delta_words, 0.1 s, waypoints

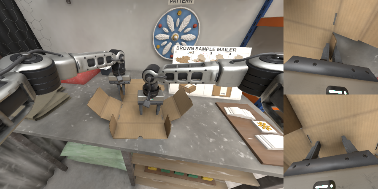R 38 360 328, 0 100 0, -100 0 0, 70. L -118 335 463, 0 100 -1, -100 0 0, 11. Base. Head 0 37. Camera 375, 0 60 80, 100 0 0

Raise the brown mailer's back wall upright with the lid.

R right 1 down 14 tipaway 0 open 1 L away 1 tipaway 0 close 2 B500500500 E499500
